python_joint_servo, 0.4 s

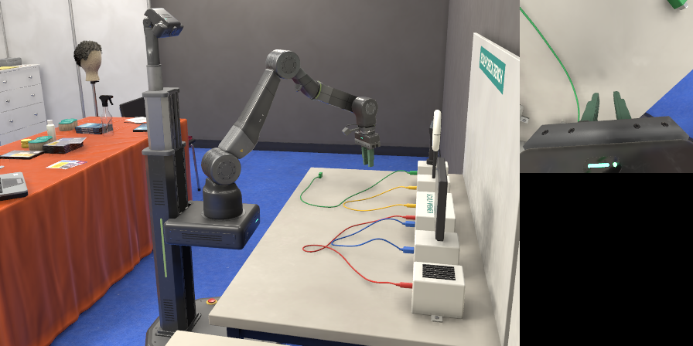R joints -38 43 69 0 63 2, 567 317 876, 7 6 -100, -59 81 0, 26. Torso joints 350. Base. Camera 689 -1828 1472, -24 93 -28, 97 25 -3
arm.servo_j([-0.667, 0.750, 1.200, -0.001, 1.100, 0.035])
arm.gripper.move(0.026)
torso.move(0.350)
base.move(0.000, 0.000, 0.000)

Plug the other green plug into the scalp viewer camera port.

arm.servo_j([-0.818, 0.610, 1.468, 0.017, 1.025, -0.303])
